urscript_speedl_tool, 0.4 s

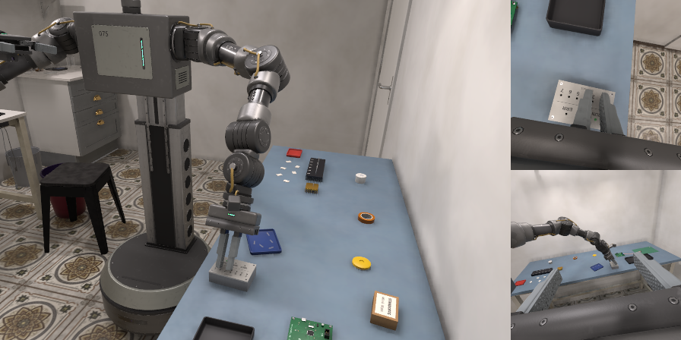R -592 110 994, 92 7 -39, -38 -11 -92, 110. L -47 502 624, -16 86 -49, -95 0 31, 13. Camera 549, 2 40 91, 100 -4 0

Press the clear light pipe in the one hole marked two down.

speedl(in_tool([0.000, 0.000, 0.000, 0.00, 0.00, 0.00]), a=5) # right
rq_move(0) # right
speedl(in_tool([-0.018, -0.010, -0.060, 0.08, -0.12, -0.16]), a=5) # left
rq_move(235) # left
